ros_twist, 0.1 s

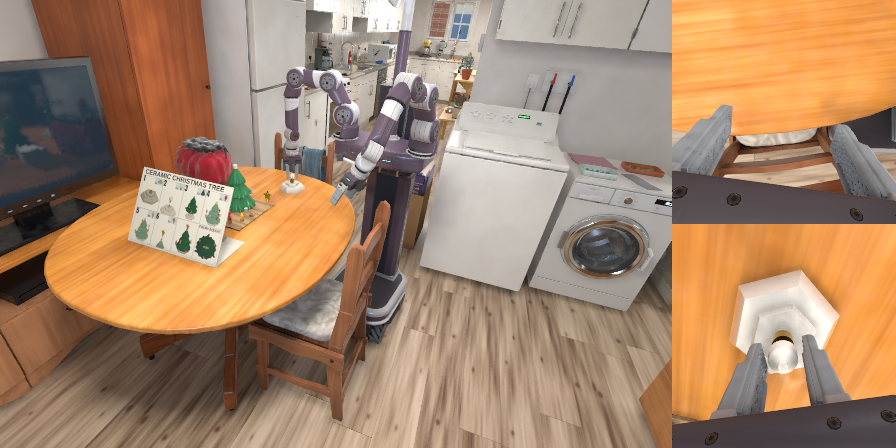R 112 -462 79, 0 1 -100, -57 82 1, 35. L 486 32 237, 2 -44 -90, -99 14 -9, 94. Base. Camera 1571 571 822, -77 -40 -50, -49 87 6

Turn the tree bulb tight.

right_twist: {linear: {x: 0.000, y: 0.000, z: 0.000}, angular: {x: 0.00, y: 0.00, z: 0.00}}
right_gripper: {position: 0.035}
left_twist: {linear: {x: 0.000, y: 0.000, z: 0.000}, angular: {x: 0.00, y: 0.00, z: 0.00}}
left_gripper: {position: 0.094}
cmd_vel: {linear: {x: 0.000, y: 0.000}, angular: {z: 0.00}}
